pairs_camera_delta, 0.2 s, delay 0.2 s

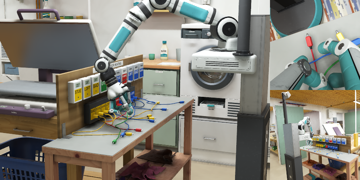R -30 105 2025, 49 87 3, -86 48 16, 39, tips 0 28 100, 20 -6 147, 16 22 108, -16 22 108, -20 -6 146. Base. Camera 562, 0 -98 -18

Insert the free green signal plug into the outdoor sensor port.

position x=-14 y=+14 z=-48 rotation rx=+0.7 ry=+17.5 rz=+4.0 grip=-1 thumb thumb_x=+0 thumb_y=+0 thumb_z=+0 index index_x=+0 index_y=+0 index_z=+0 middle middle_x=+0 middle_y=+0 middle_z=+0 ring ring_x=+0 ring_y=+0 ring_z=-1 little little_x=+0 little_y=+0 little_z=+0 | base forward=+0 left=+0 turn_left=+0.0
